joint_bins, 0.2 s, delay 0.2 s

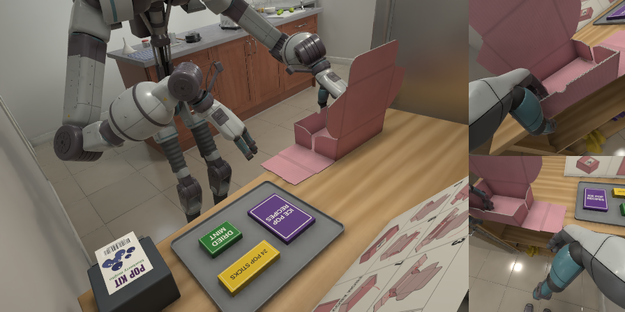R joints 25 33 -26 125 44 -90 62, 496 -78 924, -34 49 -80, 91 -6 -42, 104, tips 21 -4 153, 30 120 155, 6 120 154. L joints 30 43 -31 116 23 -69 37, 644 227 899, 9 -1 -100, -99 10 -10, 56, tips 22 -20 153, 30 -96 155, 6 -96 155. Torso joints 546. Base. Camera 1120 -558 1363, -68 49 -54, 65 75 -14

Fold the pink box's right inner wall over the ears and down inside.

131 132 129 117 150 134 95 223 128 128 128 128 128 128 128 128 128 128 128 128 128 128 128 128 118 128 128 128 128 128 128 128 128 128 128 128 128 128
